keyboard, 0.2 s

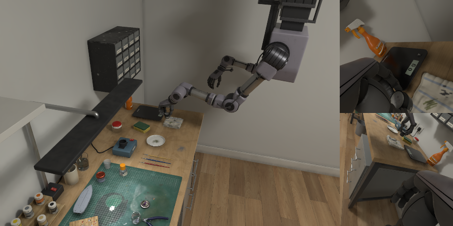R 402 853 1880, 0 100 0, -82 0 -58, 40, tips 15 19 124, 23 75 125, 5 74 125, -13 75 122, -34 75 109. L 12 865 1443, 0 100 0, 72 0 -69, 27, tips 15 -25 124, 22 -67 125, 5 -66 126, -12 -61 122, -31 -62 109. Base. Camera 960, 2 51 86, 100 -4 0

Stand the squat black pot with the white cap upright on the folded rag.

L> d12 f20 w15 e3 x15
